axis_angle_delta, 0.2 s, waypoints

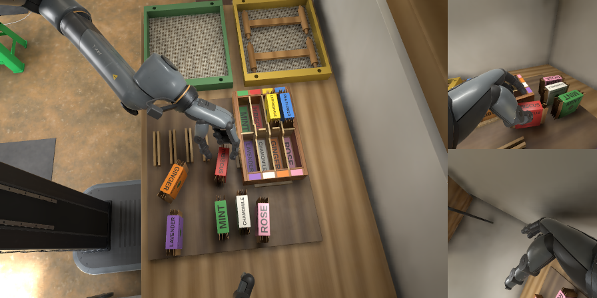R 530 -241 336, 75 66 1, 64 -72 -26, 96, tips 17 -13 122, 29 106 124, 6 107 125, -18 107 121. L 484 56 113, 7 -61 -79, -99 7 -14, 25, tips 17 -17 123, 26 -75 125, 6 -44 75, -13 -40 66. Camera 471 -152 722, 3 34 -94, 99 -10 0

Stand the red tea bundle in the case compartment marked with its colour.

right position: 0.0 0.0 0.0
left position: 0.1 0.0 -0.1; rotation: -0.60 0.76 -0.25 0.1; gripper: 2.4; thumb: 0.0 -0.2 0.0; index: 0.0 0.1 0.0; middle: 0.0 0.0 0.0; ring: 0.0 0.0 -0.1
